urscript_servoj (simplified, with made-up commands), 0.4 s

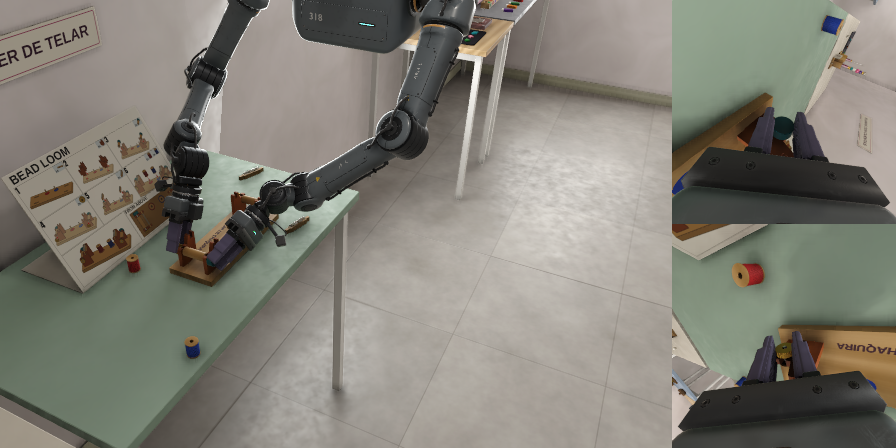R joints 8 30 -29 91 -28 -56 -29, 514 -239 60, 46 0 -89, -89 -1 -46, 24. L joints 39 1 -108 59 35 -41 -13, 515 -122 57, 83 -30 -47, 49 0 87, 29. Torso joints 702. Base. Camera 1431 608 952, -75 -34 -57, -43 90 1
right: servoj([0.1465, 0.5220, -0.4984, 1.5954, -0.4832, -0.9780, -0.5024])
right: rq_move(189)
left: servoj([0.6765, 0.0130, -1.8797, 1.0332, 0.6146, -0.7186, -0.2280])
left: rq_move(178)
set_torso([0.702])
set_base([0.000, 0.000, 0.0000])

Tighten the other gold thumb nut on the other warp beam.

right: servoj([0.3756, 0.1614, -0.0397, 1.1860, -1.1839, -1.3974, -0.4058])
right: rq_move(205)
left: servoj([0.6789, 0.0164, -1.8805, 1.0409, 0.6132, -0.7208, -0.2313])
left: rq_move(202)
set_torso([0.701])
set_base([0.000, 0.000, -0.0001])
